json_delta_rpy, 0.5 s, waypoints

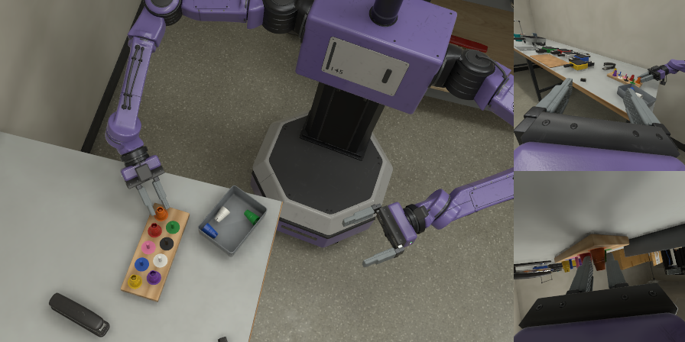R 602 -351 48, 56 67 -49, -76 65 3, 27. L 550 125 176, 68 -73 -7, -73 -68 -5, 94. Camera 1102 -16 1530, -42 -9 -90, -35 93 7

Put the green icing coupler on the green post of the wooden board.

{"right": {"position": {"x": -1.1, "y": 1.4, "z": 32.2}, "rotation": {"roll": -0.2, "pitch": 0.1, "yaw": 0.2}}, "left": {"position": {"x": 0.0, "y": 0.1, "z": 0.0}}}
